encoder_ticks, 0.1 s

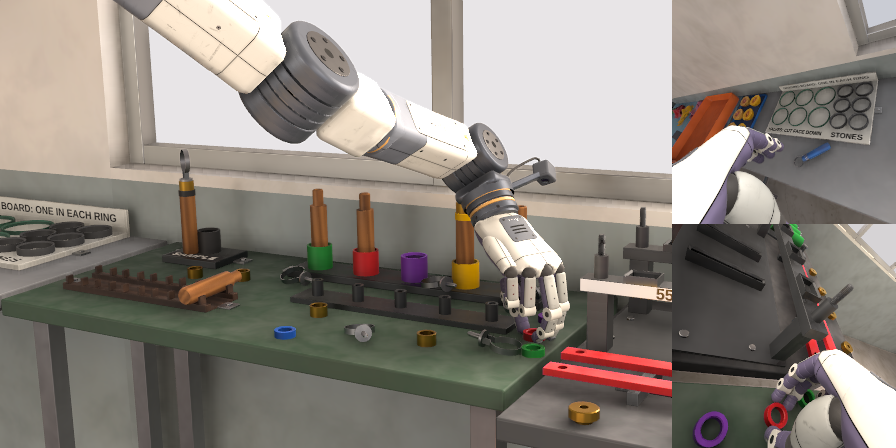R joints 8 48 21 34 8 -87 119, 182 -773 815, -2 -1 -100, -97 -25 2, 23, tips 14 25 124, 24 64 125, 6 63 126, -10 40 66, -22 39 60. L joints 56 4 -45 93 17 -103 46, 609 -4 1147, 0 0 -100, -100 0 0, 96, tips 15 12 123, 21 -106 124, 4 -106 125, -13 -107 122, -28 -104 102. Torso joints 843. Base. Camera -955 -277 1220, 95 -21 -22, -23 -97 -3
2134,2598,2291,2429,2136,1054,3402,23,14,25,124,24,64,125,6,63,126,-10,40,66,-22,39,60,2686,2095,1538,3102,2238,875,2576,96,15,12,123,21,-106,124,4,-106,125,-13,-107,122,-28,-104,102,843,0,0,2048

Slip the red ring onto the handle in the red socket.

2139,2598,2288,2420,2134,1058,3400,6,15,27,124,24,59,125,6,59,126,-10,40,67,-22,39,60,2687,2094,1537,3100,2238,875,2577,96,15,12,123,21,-106,124,4,-106,125,-13,-107,122,-28,-104,102,843,0,0,2048
